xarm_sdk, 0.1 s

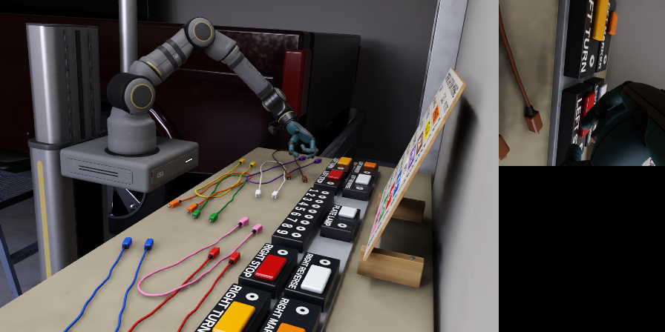R 487 254 70, 18 -68 -72, 94 33 -7, 11, tips 14 22 91, 14 56 91, 5 36 63. Base. Camera 783 -1014 432, -33 90 -29, 93 36 6
arm.set_servo_cartesian([487.1, 254.5, 70.1, -174.2, 44.0, 113.2])
arm.set_gripper_position(119)
arm.move_thumb(14.1, 22.4, 90.8)
arm.move_index(14.3, 56.3, 91.4)
arm.move_middle(5.2, 36.4, 62.7)
base.move(0.0, 0.0, 0.0)

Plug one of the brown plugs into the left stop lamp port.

arm.set_servo_cartesian([503.8, 245.7, 37.9, -172.5, 45.8, 115.8])
arm.set_gripper_position(120)
arm.move_index(13.8, 56.0, 91.2)
arm.move_middle(4.7, 36.5, 62.2)
